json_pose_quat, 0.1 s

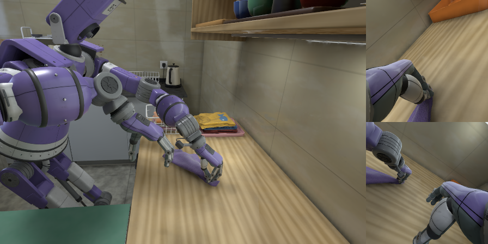R 395 -309 203, 0 0 -100, 100 -5 0, 83, tips 15 -2 124, 21 95 125, 4 96 126, -12 96 122. L 602 -176 25, 0 0 -100, -92 39 0, 0, tips 12 -45 123, 21 -44 123, 2 -53 128, -13 -47 122. Base. Camera 451 -825 528, 6 92 -38, 100 -5 4
{"right": {"position": [0.395, -0.309, 0.203], "rotation": [0.002, -0.723, -0.690, 0.001], "gripper": 0.083, "thumb": [0.015, -0.002, 0.124], "index": [0.021, 0.095, 0.125], "middle": [0.004, 0.096, 0.126], "ring": [-0.012, 0.096, 0.122]}, "left": {"position": [0.602, -0.176, 0.025], "rotation": [0.001, 0.553, -0.833, -0.001], "gripper": 0.000, "thumb": [0.012, -0.045, 0.123], "index": [0.021, -0.044, 0.123], "middle": [0.002, -0.053, 0.128], "ring": [-0.013, -0.047, 0.122]}, "base": [0.000, 0.000, 0.000]}

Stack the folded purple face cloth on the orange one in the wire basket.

{"right": {"position": [0.395, -0.310, 0.203], "index": [0.021, 0.096, 0.125], "ring": [-0.012, 0.096, 0.121]}, "left": {"position": [0.602, -0.176, 0.024], "thumb": [0.015, -0.033, 0.124], "index": [0.022, -0.060, 0.125], "middle": [0.003, -0.063, 0.126], "ring": [-0.015, -0.068, 0.124]}}
